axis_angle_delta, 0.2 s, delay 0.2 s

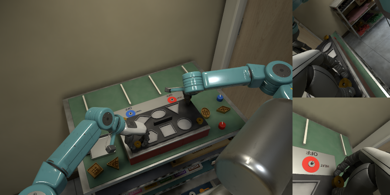R 591 -87 934, 0 0 -100, 80 -60 0, 20, tips 10 30 124, 26 64 125, 5 66 125. L 467 189 934, 0 0 -100, -4 100 0, 20, tips 22 -29 124, 25 -66 125, 5 -63 125. Base. Camera 14 309 1683, 64 -23 -73, -37 -93 -3

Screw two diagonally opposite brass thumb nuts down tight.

right position: 0.0 0.0 0.0; rotation: 0.00 0.00 1.00 30.5; gripper: 3.1; thumb: 0.4 -0.6 0.0; index: 0.0 0.5 0.0; middle: 0.2 0.3 0.0
left position: 0.0 -0.1 0.0; rotation: 0.04 0.04 1.00 1.5; gripper: 2.6; thumb: -0.1 0.3 0.0; index: 0.0 -0.3 0.0; middle: 0.0 -0.4 0.0
base: 0.0 0.0 0.0
